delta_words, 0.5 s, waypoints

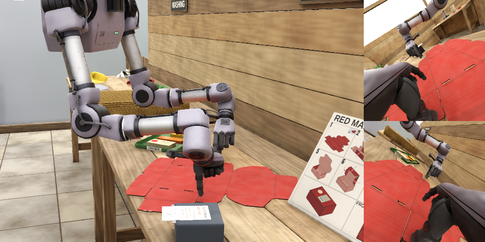R 73 475 1211, 7 97 22, 30 -23 92, 53, tips 15 1 124, 25 94 126, 5 43 74, -11 40 66, -27 38 60. L 139 476 1502, -4 97 -23, 15 23 96, 51, tips 15 -3 124, 25 -95 126, 5 -43 75, -11 -40 66, -27 -38 60. Base. Camera 523, 0 23 97, 100 -1 0

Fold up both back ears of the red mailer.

R right 1 down 4 near 9 tipnear 1 ccw 1 close 30t500521484i499480484m500500500r500500500l500500501 L right 6 down 4 away 7 tipaway 2 cw 1 close 29t500480485i498520484m500501501r500500500l500500501 B500500500
